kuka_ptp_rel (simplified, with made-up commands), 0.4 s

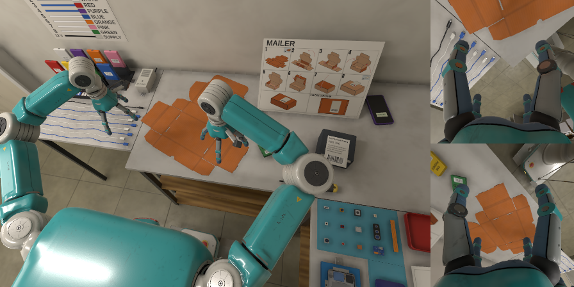R joints 91 50 -50 100 100 -112 -19, 454 -174 986, 0 0 -100, 0 100 0, 126, tips 0 -73 123, 72 0 123, 0 72 123, -72 0 123. L joints 94 59 -57 93 -78 108 -33, 490 234 989, -1 0 -100, 0 -100 0, 126, tips 0 73 123, 73 0 123, 0 -73 123, -73 0 123. Torso joints 312. Base. Camera 104 -315 1653, 44 22 -87, 23 -97 -13

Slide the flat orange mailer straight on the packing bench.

R: PTP_REL {A1 0.01, A2 -0.30, A3 -0.16, A4 -0.47, A5 -0.20, A6 0.06, A7 -0.23}
L: PTP_REL {A1 -0.07, A2 -0.05, A3 -0.08, A4 -0.41, A5 -0.13, A6 0.03, A7 -0.41}
SET_base({forward 1.0, left -2.0, turn_left 1.89})
